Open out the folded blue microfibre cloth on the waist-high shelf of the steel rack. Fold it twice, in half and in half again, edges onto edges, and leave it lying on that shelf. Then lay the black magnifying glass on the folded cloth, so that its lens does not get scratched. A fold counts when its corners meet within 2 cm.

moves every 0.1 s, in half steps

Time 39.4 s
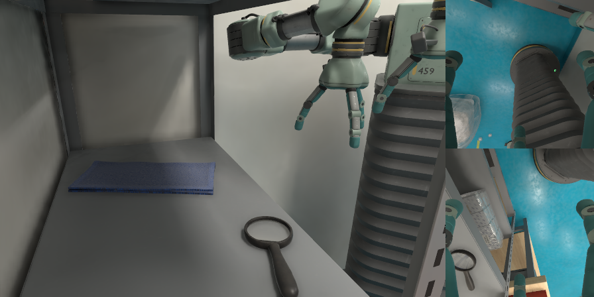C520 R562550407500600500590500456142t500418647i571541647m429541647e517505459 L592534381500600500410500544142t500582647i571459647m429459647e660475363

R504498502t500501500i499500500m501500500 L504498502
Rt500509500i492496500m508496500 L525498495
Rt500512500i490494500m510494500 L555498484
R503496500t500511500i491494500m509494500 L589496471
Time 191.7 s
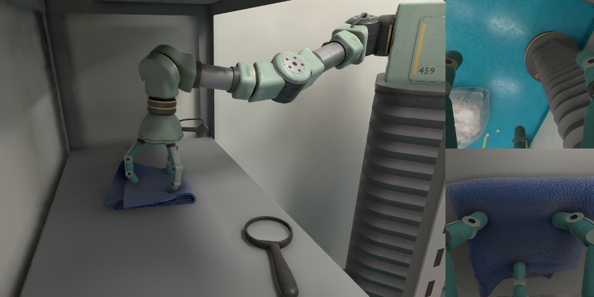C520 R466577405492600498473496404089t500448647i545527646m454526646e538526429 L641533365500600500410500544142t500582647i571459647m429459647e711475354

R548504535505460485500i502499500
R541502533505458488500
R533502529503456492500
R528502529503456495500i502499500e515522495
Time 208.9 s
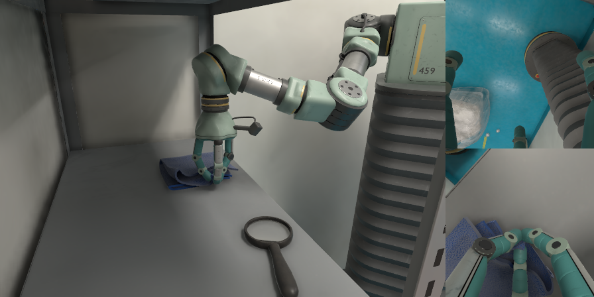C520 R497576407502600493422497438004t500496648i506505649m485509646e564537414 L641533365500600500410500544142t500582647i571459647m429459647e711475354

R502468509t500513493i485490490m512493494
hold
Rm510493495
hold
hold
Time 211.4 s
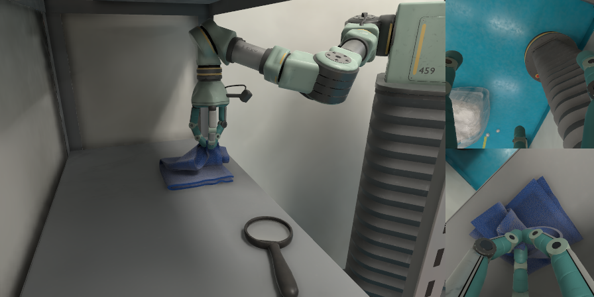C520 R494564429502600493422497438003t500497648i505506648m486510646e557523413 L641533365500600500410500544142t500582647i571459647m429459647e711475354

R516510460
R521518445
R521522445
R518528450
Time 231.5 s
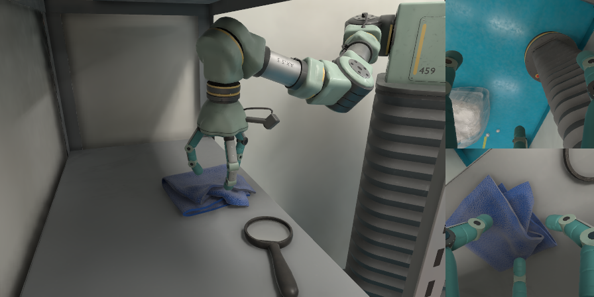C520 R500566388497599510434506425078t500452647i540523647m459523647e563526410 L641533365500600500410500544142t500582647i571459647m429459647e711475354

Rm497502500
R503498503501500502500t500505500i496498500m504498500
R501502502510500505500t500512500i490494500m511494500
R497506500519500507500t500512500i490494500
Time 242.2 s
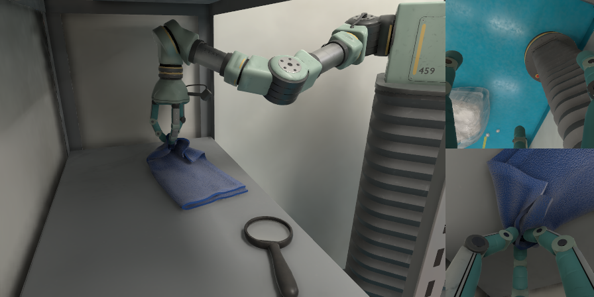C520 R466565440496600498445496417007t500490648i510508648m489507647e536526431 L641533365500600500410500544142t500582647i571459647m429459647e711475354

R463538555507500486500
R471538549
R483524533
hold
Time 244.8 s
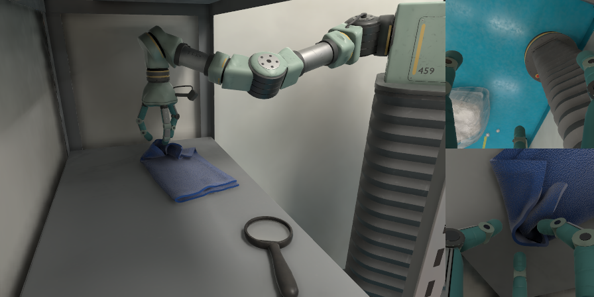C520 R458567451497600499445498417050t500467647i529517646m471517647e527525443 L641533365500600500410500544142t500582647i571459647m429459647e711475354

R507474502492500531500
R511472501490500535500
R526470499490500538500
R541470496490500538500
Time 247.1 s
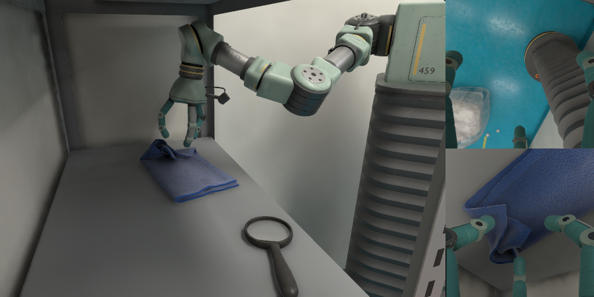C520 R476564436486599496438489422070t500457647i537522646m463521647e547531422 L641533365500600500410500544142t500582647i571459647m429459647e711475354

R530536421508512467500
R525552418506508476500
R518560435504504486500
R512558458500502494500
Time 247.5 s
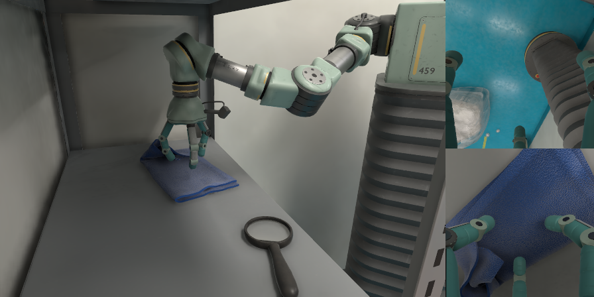C520 R480573422501600501434501425070t500457647i537522646m463521647e547531422 L641533365500600500410500544142t500582647i571459647m429459647e711475354

R506548482
R503538495
R503520500
hold
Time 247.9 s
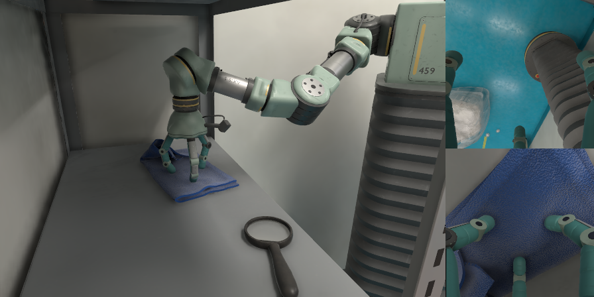C520 R480579421501600501434501425070t500457647i537521646m463521647e548537425 L641533365500600500410500544142t500582647i571459647m429459647e711475354

R504502502
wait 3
Rm500501500
R504502499
R512502490500504500500
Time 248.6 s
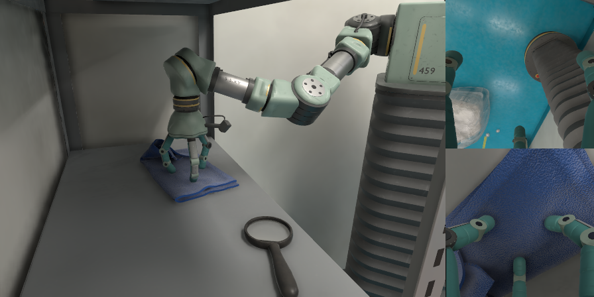C520 R480580421500600500434501425070t500457647i537521646m463521646e548537425 L641533365500600500410500544142t500582647i571459647m429459647e711475354

R521502479500510500500
R531502465499516498500i501500501
R536502459499520498500
R537502457500520500500
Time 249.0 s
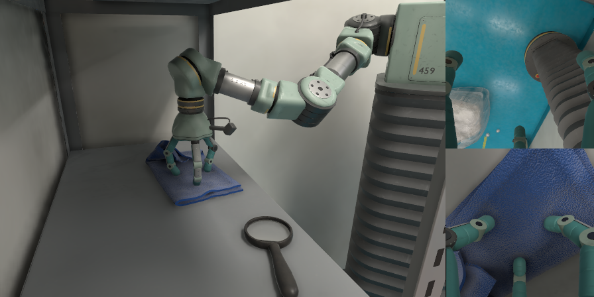C520 R484580416500600500428500431070t500457647i536521646m462522646e551538422 L641533365500600500410500544142t500582647i571459647m429459647e711475354

R536502462500518500500i502501501
R526502475500512500500
Ri503501501
hold
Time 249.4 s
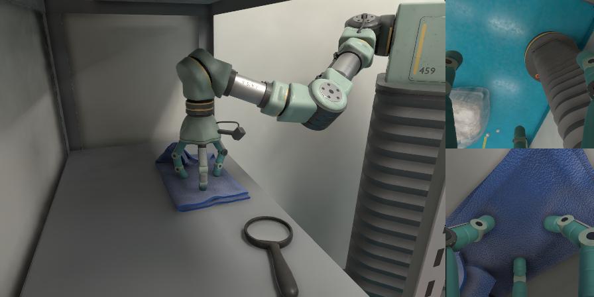C520 R488580410500600500422500437070t500457647i536521647m462522646e555539420 L641533365500600500410500544142t500582647i571459647m429459647e711475354

hold
Ri503501500m501500500
R503496500t500504500i497498500m504498500
R503472500t500512500i490494500m510494500
R500444503t500512500m510494500
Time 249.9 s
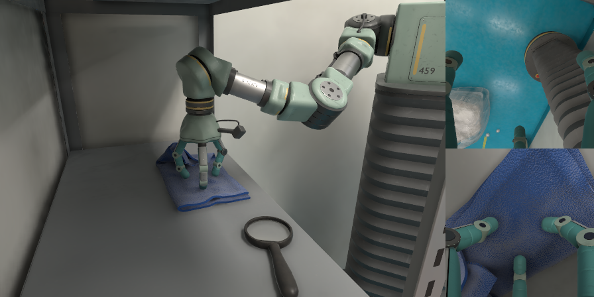C520 R488578410500600500422500437057t500464647i531518647m468519646e555538419 L641533365500600500410500544142t500582647i571459647m429459647e711475354

R492426518500504500500t500501500i498499500m501499500
R480428535500510500500t500510497i487492495m513493496e477432488
R464448557500516500500t500519493i477486489m523487490e461446507
R453470572500520500500t500501500i499499500m501500500e448468526
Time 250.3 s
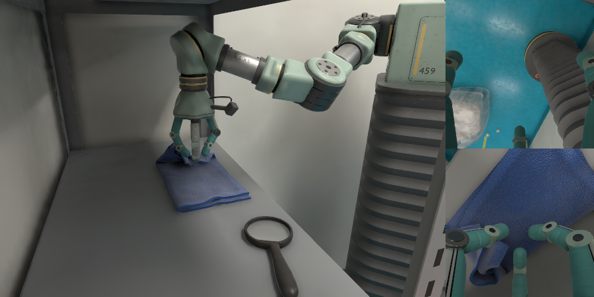C520 R484567416500600500418500443020t500479642i514508641m485509641e552527417 L641533365500600500410500544142t500582647i571459647m429459647e711475354

R449486576500522500500t500503500i496498500m504497500e444490540
R454492569500520500500t500491504i512507506m489506506
R470492544500514500500m494503503
hold
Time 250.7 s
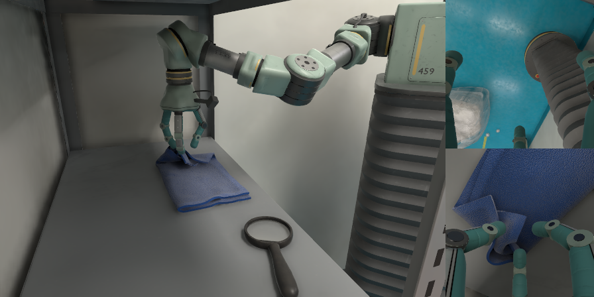C520 R476566427501600500412501452040t500471646i524514647m476514646e544525423 L641533365500600500410500544142t500582647i571459647m429459647e711475354

hold
R506496500i501501500
hold
hold
hold
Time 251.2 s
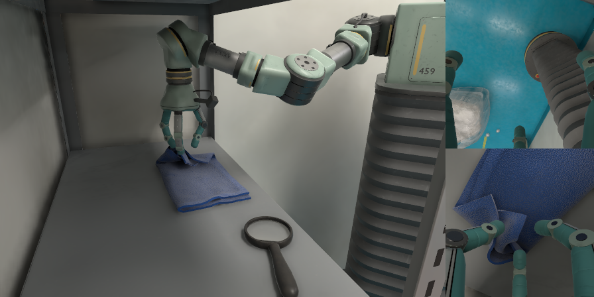C520 R476566427501600500412501452043t500470647i526515647m475515647e543525423 L641533365500600500410500544142t500582647i571459647m429459647e711475354

R503500500510504499500t500503499i497498499m503498499
R505502496520510499500t500509497i489493496m511494496
R505504490529516497500t500503499i496498499m504498499
R505504490531518497500t500508498i489494496m510494496
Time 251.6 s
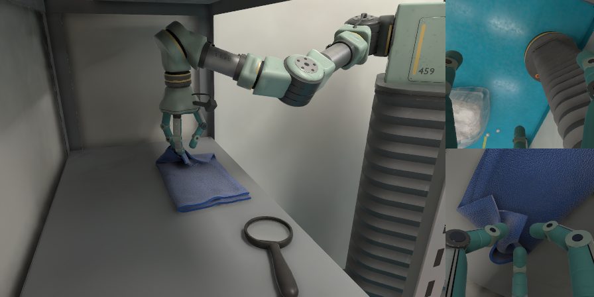C520 R476566427502599510410506457029t500476645i519511645m481511644e543526424 L641533365500600500410500544142t500582647i571459647m429459647e711475354

R505504490533518495500t500499501i500500501m500500501
R505506493531516497500t500505499i494496498m506496498
R506512495523512499500t500496502i507504503m493504503
R504522499513508500500
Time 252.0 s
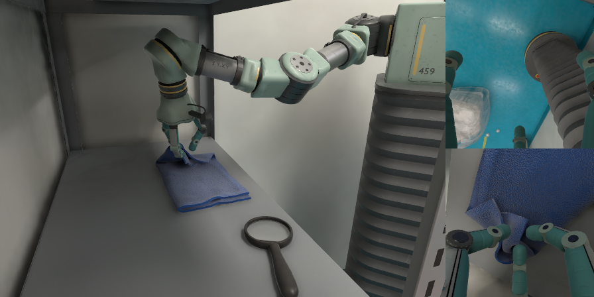C520 R476568425506596529406515469023t500478645i516509644m484509644e540525427 L641533365500600500410500544142t500582647i571459647m429459647e711475354

R506528500
R504530502
R504530502500500500500
R504528502
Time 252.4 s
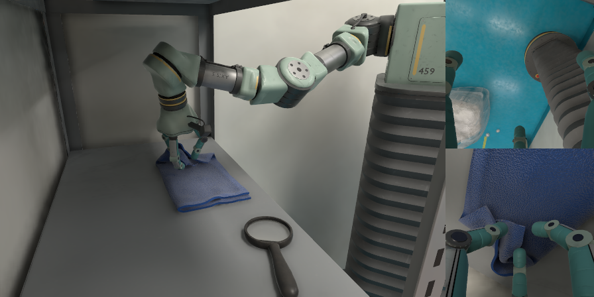C520 R477574425507595531406516471036t500475647i522513647m477513646e539528429 L641533365500600500410500544142t500582647i571459647m429459647e711475354

R504518505
hold
hold
hold
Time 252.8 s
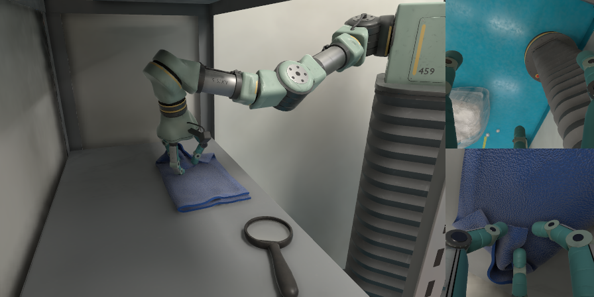C520 R476577425507595531406516471036t500475647i523513647m477513646e539530429 L641533365500600500410500544142t500582647i571459647m429459647e711475354

R505496503t500504500i496498500m503498500
R505496506t500505500m504498500
R507496508t500505500i495497500m504498500
R505494509t500505500i495497500m504498500
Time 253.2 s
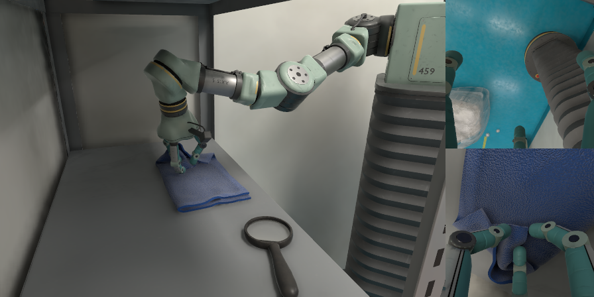C520 R477577426507595531406516471026t500480647i518511647m481511647e539530429 L641533365500600500410500544142t500582647i571459647m429459647e711475354

R507494508t500505500i495497500m504498500
R505496509t500505500i495497500m504498500
R507496508t500505500i495497500m504497500
R505496509t500505500i495497500m504497500
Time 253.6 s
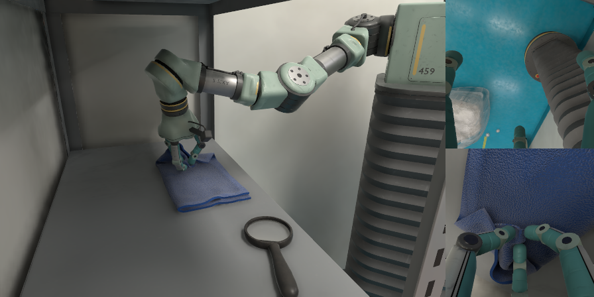C520 R477577427507595531406516471014t500486647i513507647m485508647e540531429 L641533365500600500410500544142t500582647i571459647m429459647e711475354

R505496509t500505500i495497500m504497500
R505496509t500505500i495497500m505498500
R507496508t500505500i495497500m505497500
Rt500506499i494496499m506497499
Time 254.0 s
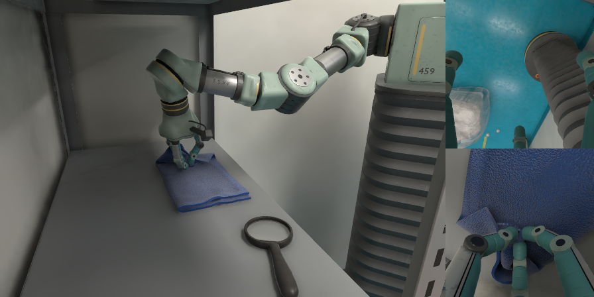C520 R477577428507595531406516471008t500490648i509506648m488507648e540531429 L641533365500600500410500544142t500582647i571459647m429459647e711475354

Rt500507499i493496499m507496499
Rt500503498i496498498m508495498
Rt500508496i490494495m509494495
R504492505498500501500t500513494i484491491m515491491
R505476515490500503500t500517492i480488488m519489488
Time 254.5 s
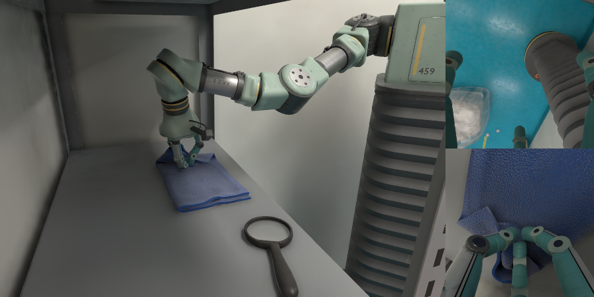C520 R477576428507595530406516471005t500491648i508506649m489507649e541531428 L641533365500600500410500544142t500582647i571459647m429459647e711475354

R506458529480500504500t500516492
R508446538474500507500
R510446539475500505500
R509462526484500503500
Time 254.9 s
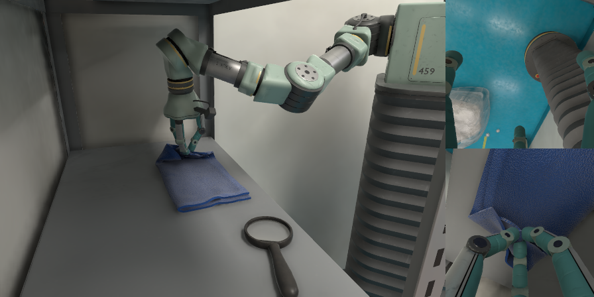C520 R478568434503599516405508469005t500491648i508506649m489507649e544530425 L641533365500600500410500544142t500582647i571459647m429459647e711475354

hold
hold
R501498502500500500500
hold
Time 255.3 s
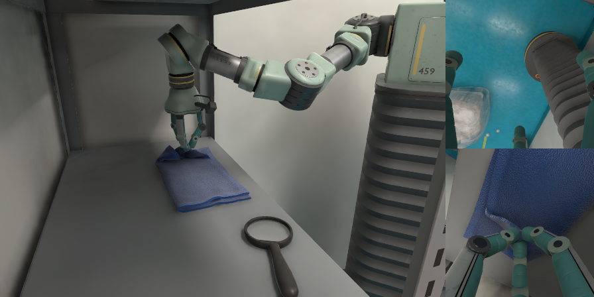C520 R478567434504599514405508469005t500491648i508506649m489507649e544528424 L641533365500600500410500544142t500582647i571459647m429459647e711475354

hold
R509494526491506502500
R518492548485512505500
R523494570481518506500
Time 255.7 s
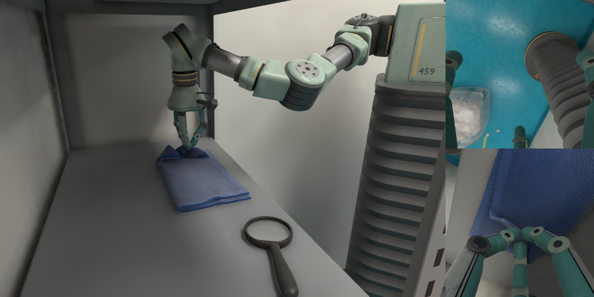C520 R480567439502600508404505473005t500491648i508506649m490507649e544528424 L641533365500600500410500544142t500582647i571459647m429459647e711475354

R525500576483518504500
R524508574487518503500
R523516567491516502500
R521522561497516500500
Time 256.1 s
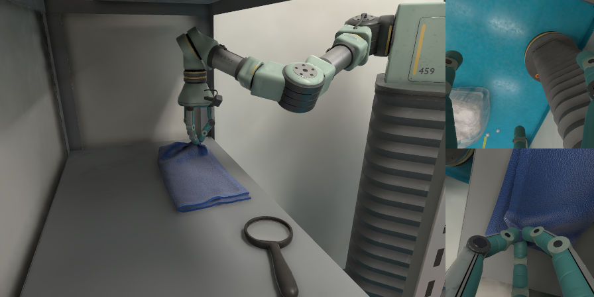C520 R483569452501600500401500483005t500491648i508506649m490507649e544530424 L641533365500600500410500544142t500582647i571459647m429459647e711475354

R521526558500514500500
R518526555502514499500
R517522551500512500500
R513512536
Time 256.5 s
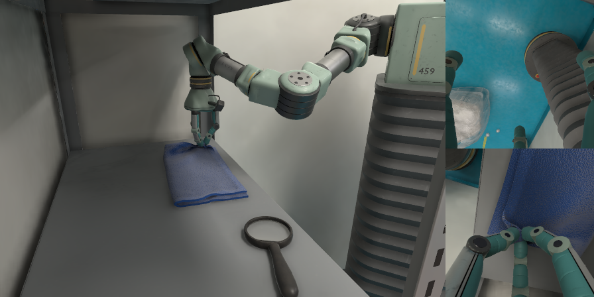C520 R486574461501600500400501491005t500491648i509506649m490507649e544534427 L641533365500600500410500544142t500582647i571459647m429459647e711475354

R507504518501504502500
hold
hold
hold
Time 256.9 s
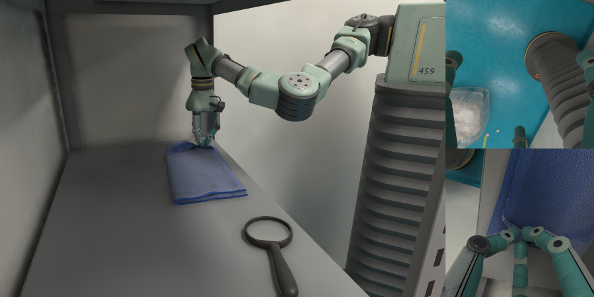C520 R487574462500600500400500492005t500491648i509505649m490507649e544536428 L641533365500600500410500544142t500582647i571459647m429459647e711475354

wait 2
Rt500512493i484490489m514490490
R504496505t500497497i498498495m501498495
Rt500481499i514508498m487506498
R504496505t500477500i520511499m482509499
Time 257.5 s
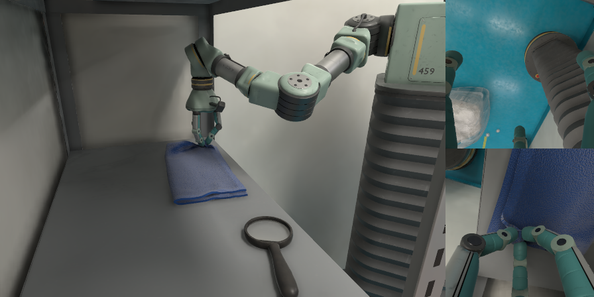C520 R487574463501600501400501492011t500486646i511506646m488508646e544536428 L641533365500600500410500544142t500582647i571459647m429459647e711475354

R504494505t500480500i520512500m482510500
Rt500491500i511506500m490506500
R503492503i504502500m496502500
R504486502
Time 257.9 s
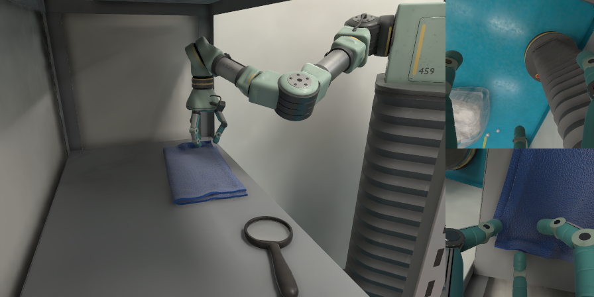C520 R487574463501600501400501492050t500467647i529516647m471517646e543535428 L641533365500600500410500544142t500582647i571459647m429459647e711475354

R503468500500498500500
R503452497500494500500
R501452489500486500500
R499466480500476500500
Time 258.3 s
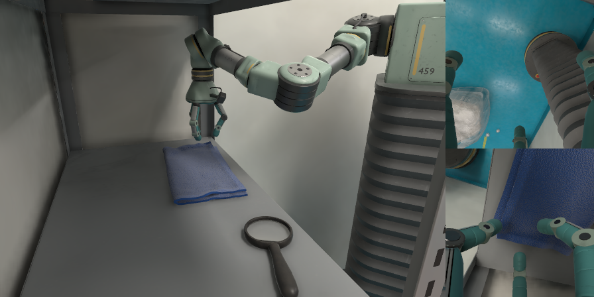C520 R487568462501600501401501489051t500466647i529516647m471517647e543529425 L641533365500600500410500544142t500582647i571459647m429459647e711475354

R499480474500470500500
R499488477500472500500
R500492484500480500500
hold
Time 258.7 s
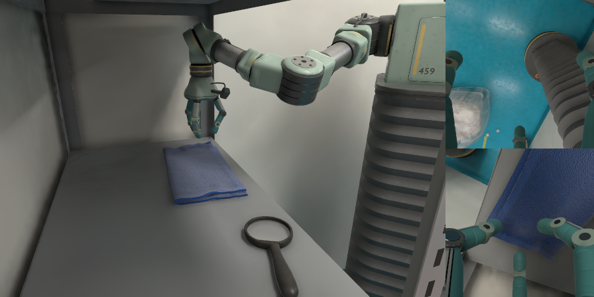C520 R486565458501600501404501472051t500466647i529516647m471517647e544525423 L641533365500600500410500544142t500582647i571459647m429459647e711475354

hold
hold
R504500499498488501500t500496500i503502500m497502500
R506502495498476504500t500488500i510506500m489506500
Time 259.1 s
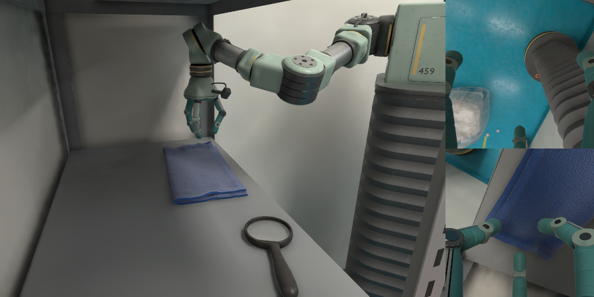C520 R486566457500600500405500467055t500464647i530517647m470517647e544525423 L641533365500600500410500544142t500582647i571459647m429459647e711475354

R508504491500464506500t500480500i517510500m483510500
R507506489501460507500t500476500i522513500m478513500
R508506488501458507500t500479500i520511500m481511500
R509506489501458507500t500487499
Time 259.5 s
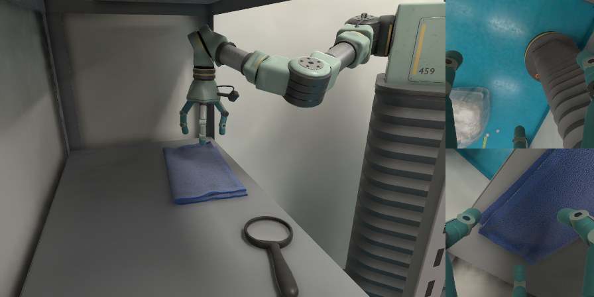C520 R487567455496600500416497445108t500437647i554531647m447531647e547526421 L641533365500600500410500544142t500582647i571459647m429459647e711475354

R508506491501456507500
R508506491501456507500
R507506489501456507500
R508504488498458507500
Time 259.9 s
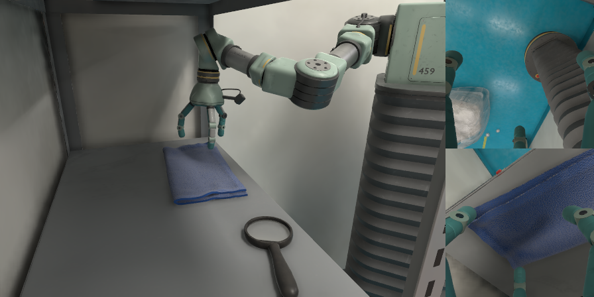C520 R488569453492600499435494425115t500434646i557532647m444533647e550527418 L641533365500600500410500544142t500582647i571459647m429459647e711475354

R508506488500458506500
R508508491500460506500e518500487
R506518495500468506500e515510493
R505526496500478506500
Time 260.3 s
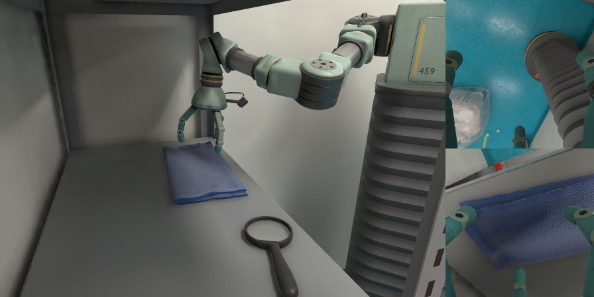C520 R489571451489599496454491412115t500434646i557532647m444533647e553526417 L641533365500600500410500544142t500582647i571459647m429459647e711475354

R504536499
R503536500
R501524502
R501510502500500500500
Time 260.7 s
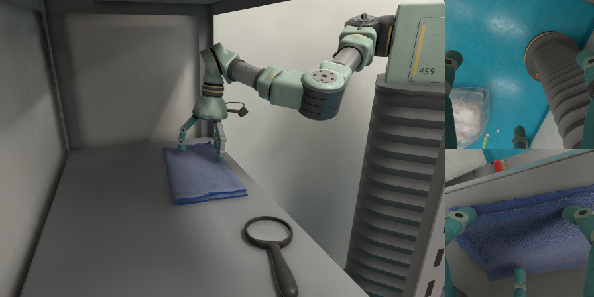C520 R489577451488599496457491410115t500434646i557532647m444533647e554532417 L641533365500600500410500544142t500582647i571459647m429459647e711475354

hold
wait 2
R503502503
R504508502
R504510502
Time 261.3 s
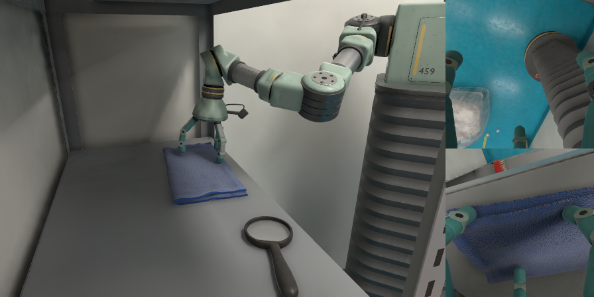C520 R489579451488599496457491410115t500434646i557533647m444533647e555533418 L641533365500600500410500544142t500582647i571459647m429459647e711475354

hold
Ri500500499
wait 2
R500498500t500492501i508505500m493504500
R499498496t500489501i514508500m488507500
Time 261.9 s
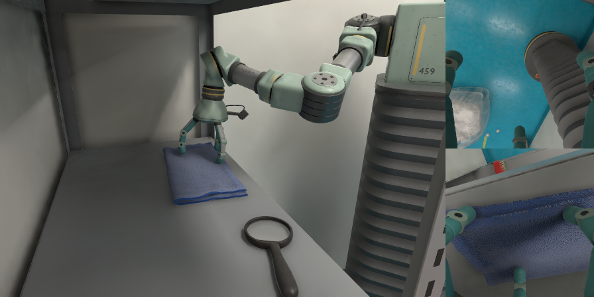C520 R489579451488599496457491410119t500432647i558534646m442534647e555534418 L641533365500600500410500544142t500582647i571459647m429459647e711475354

R498498494t500489500i515509499
R498500494t500488498i511506498
R499500496t500492498i506503498
R499498496t500495498
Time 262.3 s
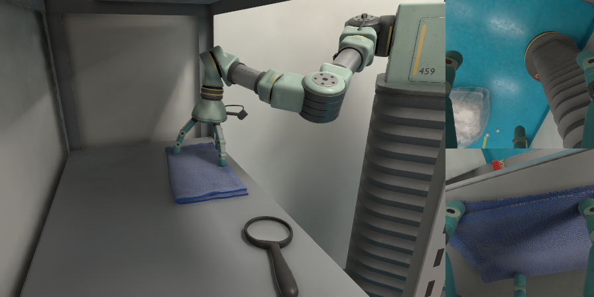C520 R489579449488599496457491410142t500419646i573542645m431540647e555534418 L641533365500600500410500544142t500582647i571459647m429459647e711475354

R499498496i501500500
R499498496i499500501
R499498496t500505502i494497503m504498501
R499498496t500510504i488494505m509495503
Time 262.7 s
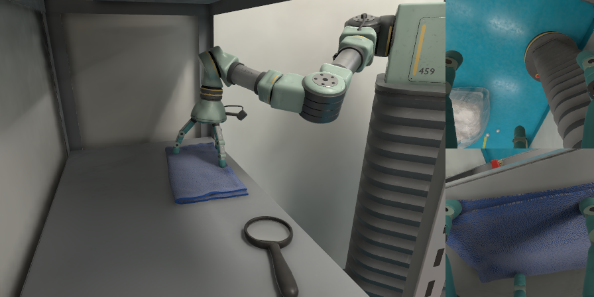C520 R488579448488599496457491410142t500418645i573541646m432539647e555534418 L641533365500600500410500544142t500582647i571459647m429459647e711475354

Rt500514504i484491505m513492504
R500498500t500512503i485492504m512493503
hold
Rt500504500i495497501m502499500
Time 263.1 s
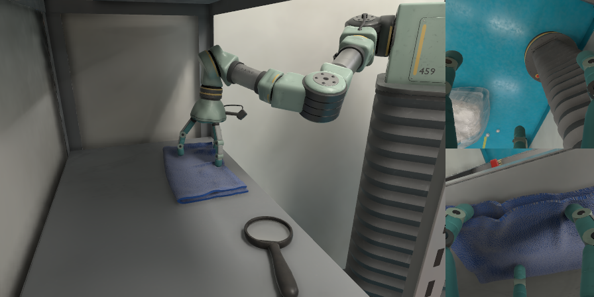C520 R488578448488599496457491410118t500430649i559535650m446531651e555534418 L641533365500600500410500544142t500582647i571459647m429459647e711475354

Rt500500499i500499500m497502499
Ri502500499m495503498
Rt500500499i502501498
R503496503500500500500t500502499i498499498m500500498
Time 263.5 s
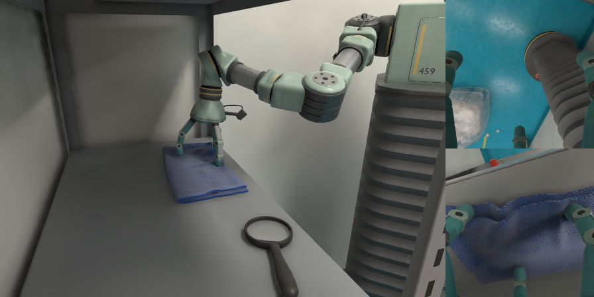C520 R488579448488599496457491410121t500431648i560534649m442533649e555534418 L641533365500600500410500544142t500582647i571459647m429459647e711475354

R504476505502504499500t500512500i486492500m513492500
R505454506502510496500t500523500i472484500m527484499
R508446512502522490500t500527498i467481497m532482496
R512454516503532485500t500523496i473484494m526485493
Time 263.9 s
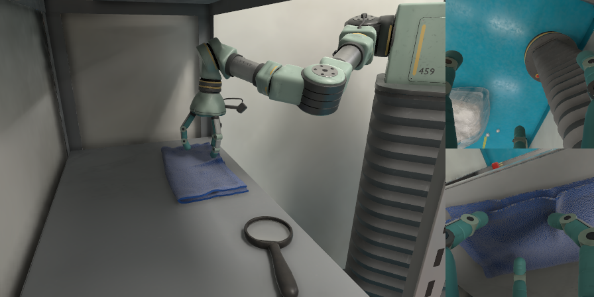C520 R489573449491600497451493413069t500453648i536521649m466520648e553528417 L641533365500600500410500544142t500582647i571459647m429459647e711475354

R514466517504536483500t500524493i477487489m523487489
R513472515503532485500t500490500i516509500m483510501
R509482511502522490500
Rt500482503
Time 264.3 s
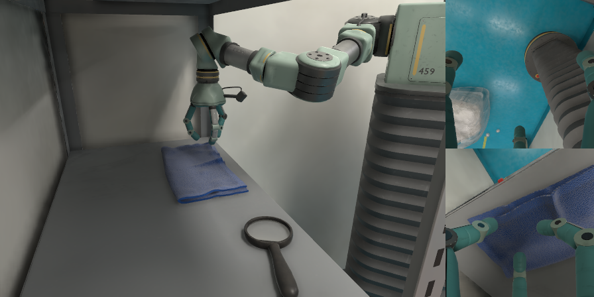C520 R491568451500600500435500424065t500456646i534520646m466519646e550522417 L641533365500600500410500544142t500582647i571459647m429459647e711475354

hold
hold
R503496503500516500500i502501500
R504496505500534500500
